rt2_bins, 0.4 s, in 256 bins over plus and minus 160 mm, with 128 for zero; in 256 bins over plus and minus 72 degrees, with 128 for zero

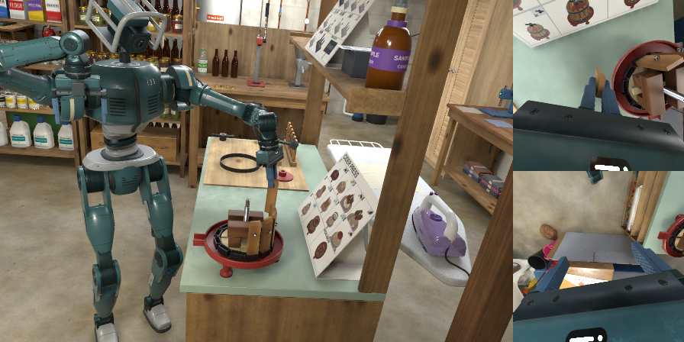R 372 -239 409, 0 0 -100, 26 97 0, 110. L 585 307 196, 20 10 -97, 46 -89 1, 11. Base. Camera 1565 -489 798, -73 54 -41, 56 82 9

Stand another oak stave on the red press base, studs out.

0 128 128 128 128 128 128 0 171 82 128 129 127 107 255 128 128 128
